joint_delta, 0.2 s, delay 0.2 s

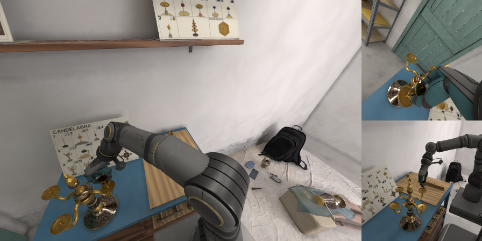R joints -70 4 -37 101 38 60 -71, 338 313 269, 0 0 -100, 0 100 0, 13, tips 13 20 104, 13 54 105, 6 38 52. Torso joints 459. Base. Camera 21 128 707, 76 -29 -59, -36 -93 0

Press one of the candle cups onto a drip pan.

R501505503515510484487487t502527490i505475489m500500501 B500500500
